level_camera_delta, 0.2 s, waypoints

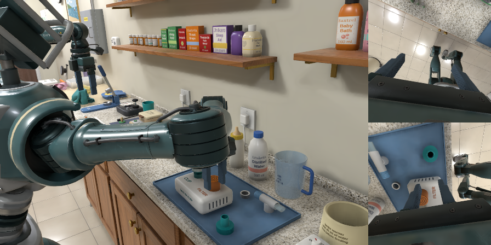R 57 427 741, -1 100 -1, -82 -1 -57, 40. L -379 231 1133, 0 100 0, 65 0 -76, 110. Base. Camera 547, -2 32 95, 100 6 0

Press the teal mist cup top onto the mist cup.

R513518459500505500500 L500500500 B500500500
